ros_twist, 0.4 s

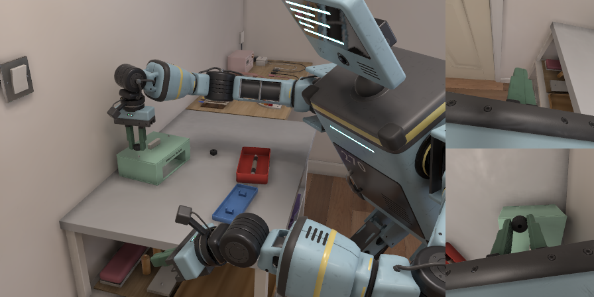R 629 -408 138, -1 0 -100, 79 -61 0, 24. L 704 108 125, 58 -64 -51, -74 -67 0, 0. Base. Camera 847 779 683, -35 -83 -43, -92 39 0

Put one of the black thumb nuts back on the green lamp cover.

right_twist: {linear: {x: -0.018, y: -0.093, z: 0.000}, angular: {x: 0.01, y: 0.00, z: 0.65}}
right_gripper: {position: 0.000}
left_twist: {linear: {x: 0.000, y: 0.000, z: 0.000}, angular: {x: 0.00, y: 0.00, z: 0.00}}
left_gripper: {position: 0.000}
cmd_vel: {linear: {x: 0.000, y: 0.000}, angular: {z: 0.000}}
